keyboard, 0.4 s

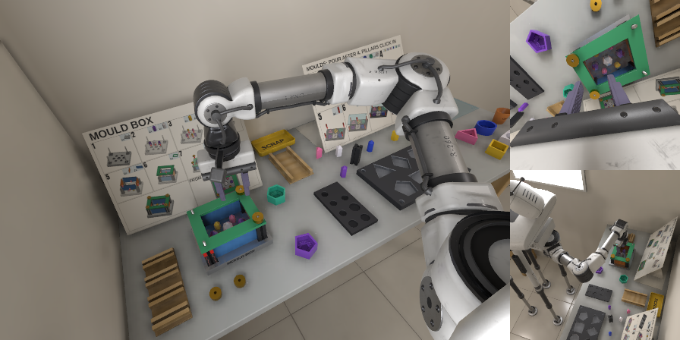R -96 433 405, 0 100 0, -98 0 -21, 45. Base. Camera 597, -7 67 74, 99 11 0

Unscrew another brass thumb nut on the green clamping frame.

> d2 f15 w55 e48
